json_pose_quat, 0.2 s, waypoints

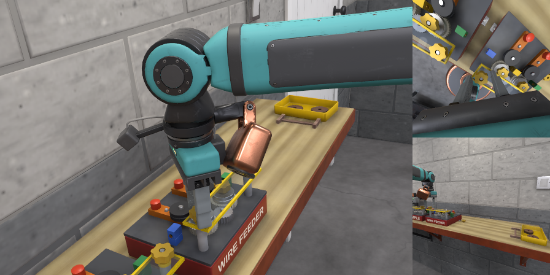R 425 92 1006, 0 0 -100, 68 -73 0, 40. Camera 177 509 1350, 43 -80 -42, -90 -43 -9
{"arm": {"position": [0.425, 0.092, 1.006], "rotation": [0.002, 0.931, 0.366, 0.001], "gripper": 0.040}}

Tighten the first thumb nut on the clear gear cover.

{"arm": {"rotation": [0.002, 0.785, 0.620, 0.001]}}
